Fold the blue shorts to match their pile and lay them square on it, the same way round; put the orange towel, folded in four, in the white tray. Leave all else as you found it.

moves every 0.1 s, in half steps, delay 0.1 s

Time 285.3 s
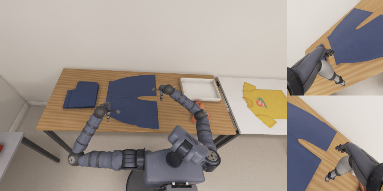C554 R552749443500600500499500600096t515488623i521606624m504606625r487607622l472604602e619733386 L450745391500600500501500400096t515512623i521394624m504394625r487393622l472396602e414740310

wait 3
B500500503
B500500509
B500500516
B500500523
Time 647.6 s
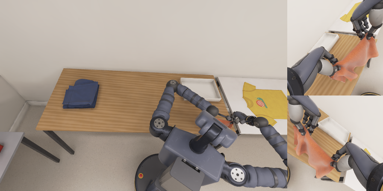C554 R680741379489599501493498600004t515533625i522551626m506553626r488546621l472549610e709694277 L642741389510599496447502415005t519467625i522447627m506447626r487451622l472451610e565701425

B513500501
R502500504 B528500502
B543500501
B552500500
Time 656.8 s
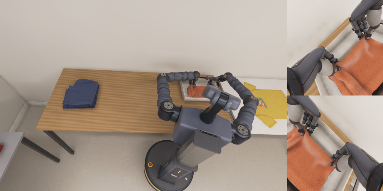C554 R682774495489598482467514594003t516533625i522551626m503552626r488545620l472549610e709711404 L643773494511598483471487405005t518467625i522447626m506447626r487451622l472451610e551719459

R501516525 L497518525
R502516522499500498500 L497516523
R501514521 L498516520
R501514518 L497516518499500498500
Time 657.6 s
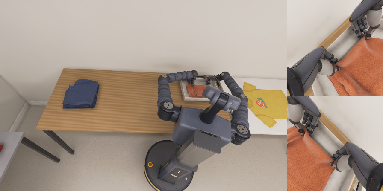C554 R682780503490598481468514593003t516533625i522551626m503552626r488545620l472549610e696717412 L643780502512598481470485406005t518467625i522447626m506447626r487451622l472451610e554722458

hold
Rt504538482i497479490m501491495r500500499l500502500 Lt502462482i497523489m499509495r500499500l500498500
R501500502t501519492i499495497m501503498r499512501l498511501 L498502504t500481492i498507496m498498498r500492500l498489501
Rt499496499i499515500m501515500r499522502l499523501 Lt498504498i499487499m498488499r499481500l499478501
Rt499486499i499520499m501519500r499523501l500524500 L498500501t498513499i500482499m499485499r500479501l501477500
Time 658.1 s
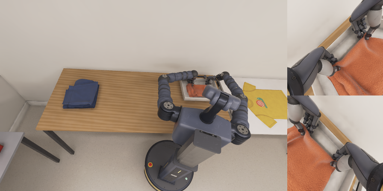C554 R682780503490598481468514593006t516535624i522554626m503556626r487552621l471555610e696717412 L643780502511598481470485406007t517466624i521444627m504444625r487446622l471445610e555722458

Rt499483500i499520498m501516499r501516500l502515499 Lt498516500i500481499m500483500r501487499l502485499
Rt499485500i500512499r501509499l502507499 Li500488499r501492499l502493499
Rt500496500i500504500m500503500r501504500l501502499 Lt500504501i500497500m500495501
Ri500499501
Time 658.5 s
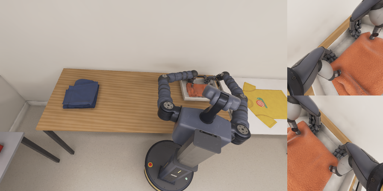C554 R682780503490598481468515593042t515518624i521575625m504574625r488573621l472575610e696717412 L643780503511598481470485406041t515481624i521425625m504426625r487428622l473425610e554722458

Lt500499500m500501500
R501498502t500502500i501500500r500497500l500498500 L501500502t500499500i500501500
R499498503t500507500i500498500m500498500r500495500l500495500 L499498503
R499498503t501511499i500496499m500497499 L499498503
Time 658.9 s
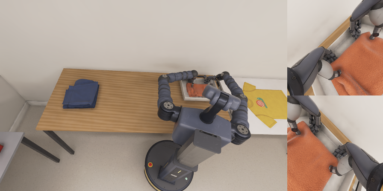C554 R682780503490598481468515594039t515520624i521574626m504574625r488572622l472575609e696717412 L643780503511598481470485406039t515480624i521426626m504426625r487426622l473425610e555722458

Rt500499500i500499500m500499500r500503500l500502500 L499498503
R499498503i500501500m500501500
Rl500504500 L501498502
R499498503 L499498503
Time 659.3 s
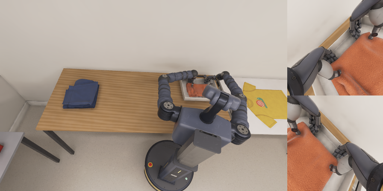C554 R682779504490598481468514593036t515522624i521572625m504573625r488574622l472575609e695717413 L643779503511598481470485406039t515480624i521426625m504426625r487426622l473425610e555722458

L499498503
hold
R501500502
hold
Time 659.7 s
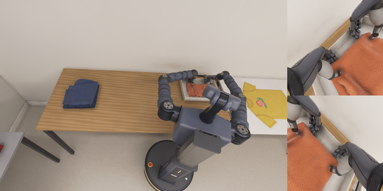C554 R682779504490598481468515593038t515521624i521573625m504573625r488574622l472576609e694717413 L643779504511598481470485406039t515480624i521426625m504426625r487426622l473425610e555721458

hold
hold
R499490498 L500488500501500502500
R499478498 L500478500503500501500
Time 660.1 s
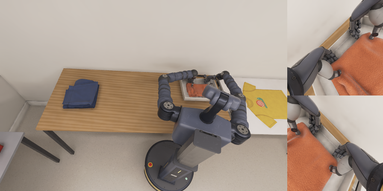C554 R682779504490598481468515593038t515521624i521573625m504573625r488574622l472576609e693717414 L643779504511598481470485406039t515480624i521426625m504426625r487426622l473425610e555721458

R502472496503502501500e523476491 L499472498
R502472496504502500500 L497472495503500501500
R503472493505500501500 L496470493505500501500
R503472493507500500500 L496472493507500500500
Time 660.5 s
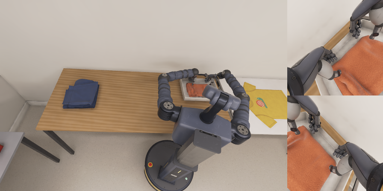C554 R682774504490598484468513594038t515521624i521573625m504573625r488574622l472576609e697713412 L642773503511598484470487405039t515480624i521426625m504426625r487426622l473425610e554719459

R504472488507500500500 L495472489509500499500
R503472482509500499500 L493472481509500499500
R504472476510500501500 L490474476509500499500e480484503
R504476472510500501500 L491478473509500499500e480480503
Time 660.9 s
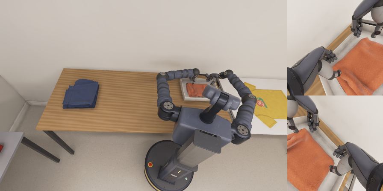C554 R683768501490599490468507595038t515521624i521573625m504573625r488574622l472576609e705709407 L641767501511599490471494405039t515480624i521426625m504426625r487426622l473425610e551716459

R504480472509500499500 L490482471507500500500e482486501
R504484472507500500500 L490484471507500500500
R505486474505500501500 L491486473507500500500
R504490476505498501500 L492490475505500501500
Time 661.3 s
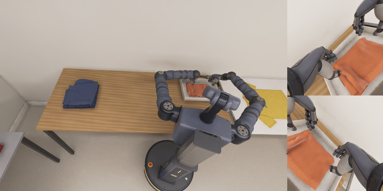C554 R684763495490599496468500595038t515521624i521573625m504573625r488574622l472576609e715706399 L639763495511599497471500404039t515480624i521426625m504426625r487426622l473425610e546713459

R502494485 L495494484
hold
hold
hold
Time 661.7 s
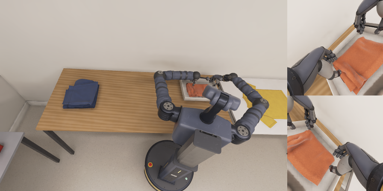C554 R685762493490599498468498595038t515521624i521573625m504573625r488574622l472576609e718705395 L638762492511599498471502404039t515480624i521427625m504426625r487426622l473425610e544713459

hold
R502486487500506500500t500495500i500505500m500505500r500504500l500505500 L497488488501500502500t500504500i500496500m500496500r500496500l500495500
R503474475501510497500t500487500i500513500m500513500r500513500l500513500 L492476479t500512500i500488500m500488500r500487500l500487500
R506468468500512496500t500480500i500520500m500519500r500517501l500516498e521460469 L488468472499502503500t500520500i500480500m500481500r500483501l500484498
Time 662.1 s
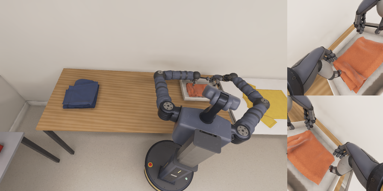C554 R684762492489599498469499595040t515520624i521574625m504574625r488575622l472577609e719704394 L638762491510599498471501404040t515481625i521426626m504425625r487425622l473423610e544712459

R504468465500512496500m500516500r500516500 L487466471499502503500m500484500r500484500l500488497
R506468464501514497500 L484468470500502504500l500493497
R508470463499514498500 L481470469
R507470458498516497500 L480468468500500504500
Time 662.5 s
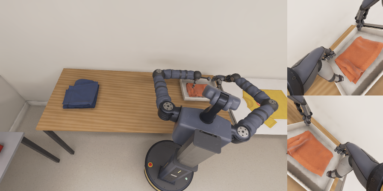C554 R686755485492600500478499598078t515501624i521593625m504594625r488594622l472593607e724696387 L635755485508600499470501405078t515500625i521406626m504406625r487406622l473409609e542709459

R507470454500516496500l501501500 L476470465499502505500
R508472448500516496500 L473474463
R511476444498514497500 L470478462499500503500e476478496
R510480443499514498500l500501500e517480455 L467480461499500503500
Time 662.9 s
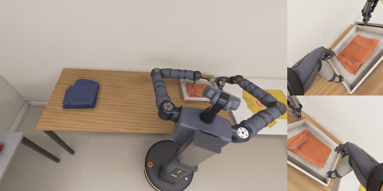C554 R688748473495600500492500600080t515500624i521594625m504594625r488595622l473594607e728691379 L629748477505600498469500405080t515501624i521406626m504406625r487405622l473408608e538705459

R511480442499514498500l499502499e516480453 L464478461
R510478440499514498500 L461480458501502502500
R509480438499514498500 L457482460502502503500
R509482438498514497500 L456484462
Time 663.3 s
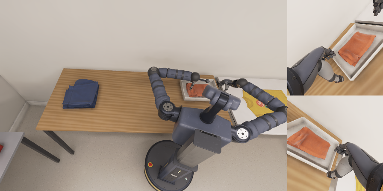C554 R691743460497600500502500600080t515500624i521594625m504594625r488595622l473593608e732687368 L621744468504600499468501405080t515501624i521406626m504406625r487405622l473408608e531701457

R509486438498512497500 L454484463499500503500
R510488440499512498500 L453486465
R510488443499512498500 L456490466499500503500
R509490445499512498500 L457492468
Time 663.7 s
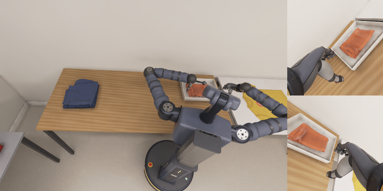C554 R693740447498600500512500599080t515500624i521594625m504594625r488595622l473592608e735688356 L611740460502600500468500405080t515501624i521406626m504406625r487405622l473408608e523700455

R508494448499510498500e506502456 L457492472499502503500
R508494451499510498500 L458494474
R507496454499508498500 L461496475501500502500
R506498456499508498500 L462498476501500502500
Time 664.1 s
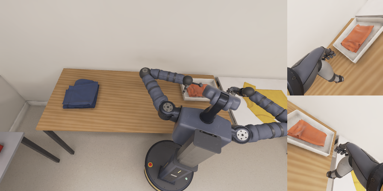C554 R695739437499600501520500598080t515500624i521594625m504594625r488595622l473592608e737689346 L603739455501600500467500406080t515501624i521406626m504406625r487405622l473408608e515699452

R507498461499508498500 L464498480
R504500476 L478500487
R502500492498502501500
hold
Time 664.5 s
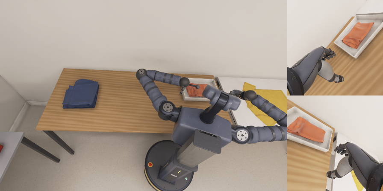C554 R696738429501600501524499597080t515500624i521594625m504594625r488595622l473592608e738692340 L596739450501600500467501406080t515501624i521406626m504406625r487405622l473408608e509699449

hold
L500500500
hold
hold
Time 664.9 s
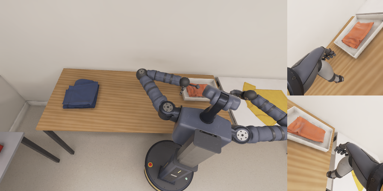C554 R696739429500600500525500597080t515500624i521594625m504594625r488595622l473592608e738692340 L596739450500600500467500406080t515501624i521406626m504406625r487405622l473408608e509699449

hold
hold
hold
hold
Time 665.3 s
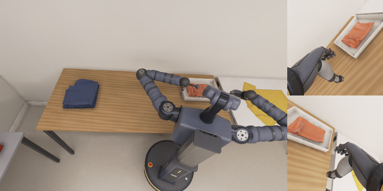C554 R696739429500600500525500597080t515500624i521594625m504594625r488595622l473592608e738692340 L596739450500600500467500406080t515501624i521406626m504406625r487405622l473408608e509699449

hold
hold
hold
hold
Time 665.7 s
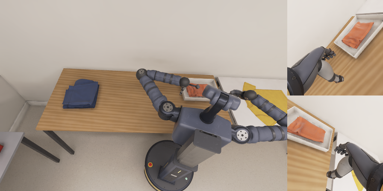C554 R696739429500600500525500597080t515500624i521594625m504594625r488595622l473592608e738692340 L596739450500600500467500405080t515501624i521406626m504406625r487405622l473408608e509699449

done
